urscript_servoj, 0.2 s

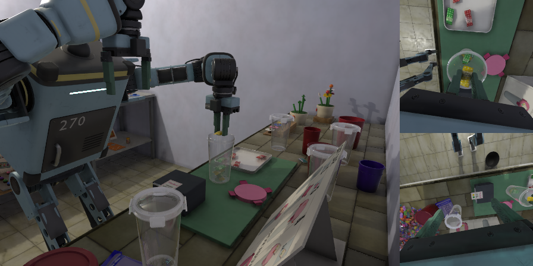R joints 133 23 -67 99 -69 116 -96, 423 -92 367, 0 0 -100, 0 100 0, 110. L joints 127 40 -92 94 98 -94 -49, 540 209 196, 1 0 -100, 97 -24 1, 23. Torso joints 401. Base. Camera 898 -572 450, -47 83 -29, 87 50 2
servoj([2.3260, 0.4070, -1.1630, 1.7310, -1.2010, 2.0257, -1.6773]) # right
rq_move(0) # right
servoj([2.2200, 0.6909, -1.6057, 1.6393, 1.7066, -1.6338, -0.8582]) # left
rq_move(202) # left
set_torso([0.401])
set_base([0.000, 0.000, 0.0000])

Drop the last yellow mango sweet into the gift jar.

servoj([2.2182, 0.6895, -1.6050, 1.6395, 1.7047, -1.6297, -0.8568]) # left
rq_move(214) # left
